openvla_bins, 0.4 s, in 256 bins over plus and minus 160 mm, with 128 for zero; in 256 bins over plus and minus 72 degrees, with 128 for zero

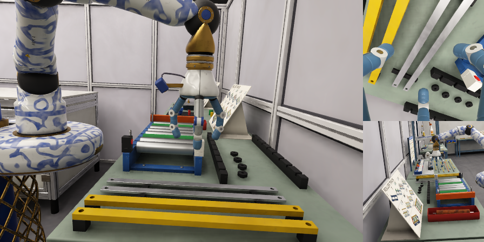R 35 35 500, -3 98 19, 4 -19 98, 89, tips 0 -52 147, 45 26 146, -45 26 147. Base. Camera 286, 4 -98 -19

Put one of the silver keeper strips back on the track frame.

124 174 130 128 128 128 158 128 128 128 128 128 128 128 128 128 128 128 128
